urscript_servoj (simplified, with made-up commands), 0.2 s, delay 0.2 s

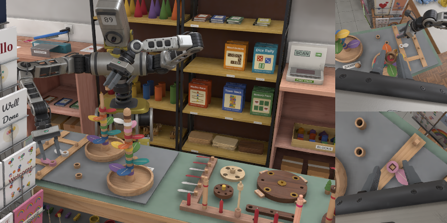R joints 99 48 -115 83 -82 44 2, 587 -246 925, 40 25 -88, 52 -86 -1, 52. L joints 132 35 -104 110 -76 48 30, 457 2 1200, 48 -54 -69, -75 -66 -1, 26. Torso joints 413. Base. Camera 2018 258 1800, -91 0 -42, 0 100 0
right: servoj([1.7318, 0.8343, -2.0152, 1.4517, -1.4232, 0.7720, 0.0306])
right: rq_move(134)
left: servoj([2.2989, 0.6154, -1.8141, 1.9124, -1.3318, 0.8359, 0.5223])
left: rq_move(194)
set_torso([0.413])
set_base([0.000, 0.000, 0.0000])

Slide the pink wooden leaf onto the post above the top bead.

right: servoj([1.6776, 0.8106, -2.0280, 1.4177, -1.4305, 0.7128, 0.0180])
left: servoj([2.2648, 0.5166, -1.8247, 1.8620, -1.3836, 0.7952, 0.5873])
left: rq_move(216)
